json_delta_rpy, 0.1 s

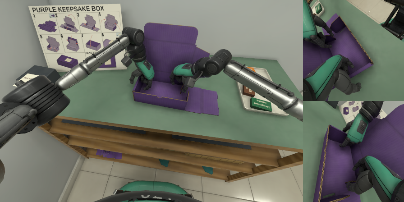R 536 -94 44, 10 -2 -99, 69 72 6, 27, tips 15 17 124, 15 75 125, 6 43 74, -10 40 66, -21 39 60. L 547 86 32, 7 44 -90, 14 88 45, 34, tips 15 -13 124, 15 -81 125, 6 -44 74, -10 -40 69, -21 -39 60. Base. Head 3 47. Camera 117 4 470, 61 3 -79, 5 -100 0

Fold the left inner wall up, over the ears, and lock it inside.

{"right": {"position": {"x": -1.1, "y": -3.2, "z": 9.1}, "grip": 0.27}, "left": {"grip": 0.47, "ring": {"ring_x": 0.0, "ring_y": -0.2, "ring_z": -1.0}}}
